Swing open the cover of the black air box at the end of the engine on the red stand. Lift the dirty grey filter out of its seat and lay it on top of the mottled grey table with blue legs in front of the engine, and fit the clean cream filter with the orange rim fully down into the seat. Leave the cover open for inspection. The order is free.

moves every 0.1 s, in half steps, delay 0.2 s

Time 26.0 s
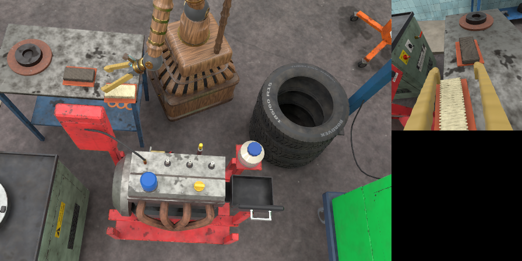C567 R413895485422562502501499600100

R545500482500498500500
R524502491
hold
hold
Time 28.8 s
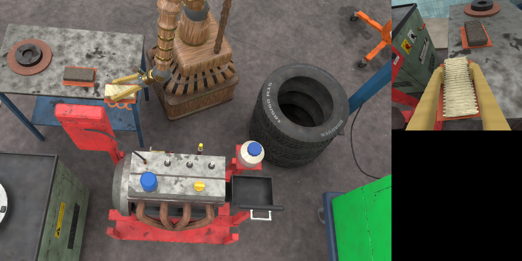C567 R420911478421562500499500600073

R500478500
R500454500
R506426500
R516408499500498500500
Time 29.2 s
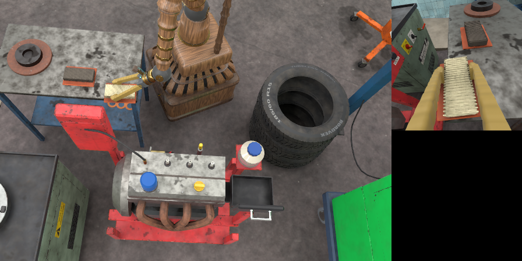C567 R420909478421562500499500600072

R536410494500494500500
R552424490500490500500
R550444490500490500500
R538464494500492500500
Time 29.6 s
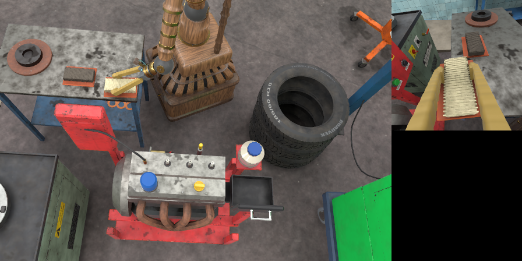C567 R424892478422562498497500600072

R522482497500494500500
hold
hold
hold
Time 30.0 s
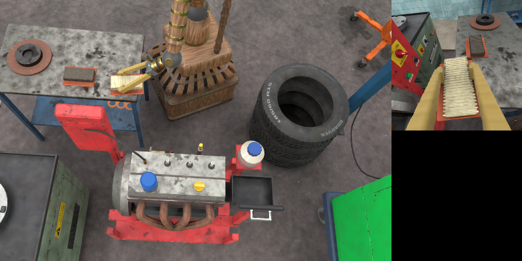C567 R432883476421562493491500600072

R519494485500490498500
R540488464502478498500
R564480443504466496500
R581476428504456494500
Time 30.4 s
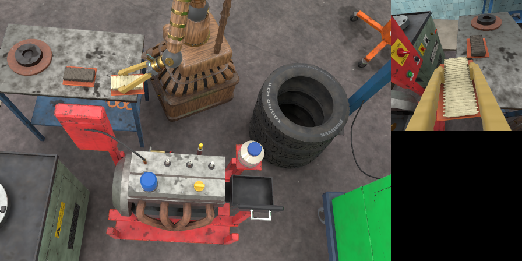C567 R434883475422562491488499599072

R594472418504450492500
R598472416504446492500
R598472414506444490500
R600472413506444490500
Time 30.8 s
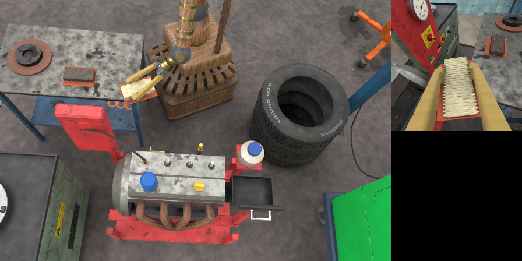C567 R450878461429564471460497592072

R602472413504444490500
R602474415504442490500
R602476415504442492500
R602476415504442492500
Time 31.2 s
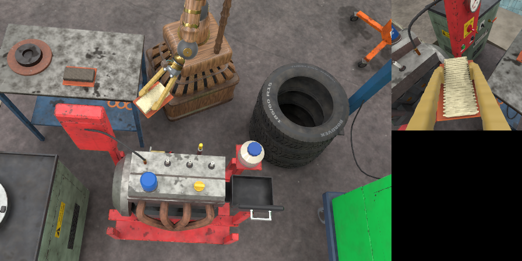C567 R472873443448570450428496569072

R602476415502442492500
R600478417502442492500
R600480417502442492500
R602478415500444492500
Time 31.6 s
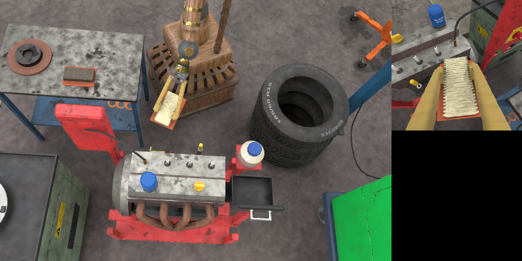C567 R494869425475573437406498534072

R602478415498444494500
R604482415496442494500
R604484415496442492500
R604490415494444492500
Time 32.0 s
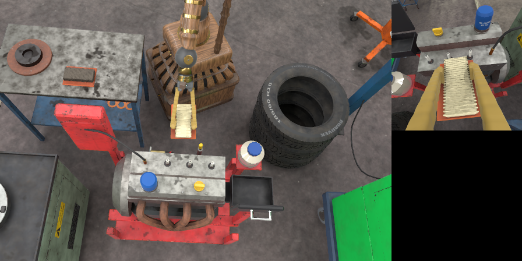C567 R516866407504575433400501495072

R604494417494444494500
R606496419492446494500
R607498421492448494500
R607500421492448494500
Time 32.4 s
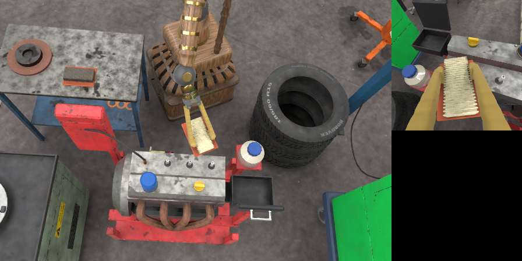C567 R539865390533572440411504455072

R607504423492448494500
R607506425492450494500
R607508425492450494500
R609510425494452494500
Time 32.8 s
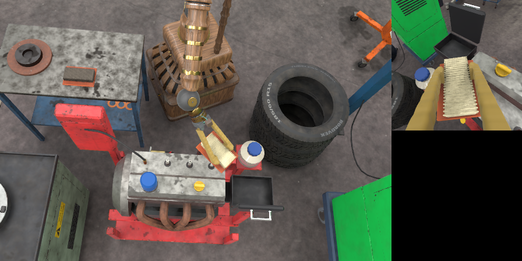C567 R562865373555569454434503425072

R605514425494454492500
R601518427494454492500
R591526432496458492500
R581532438496464492500
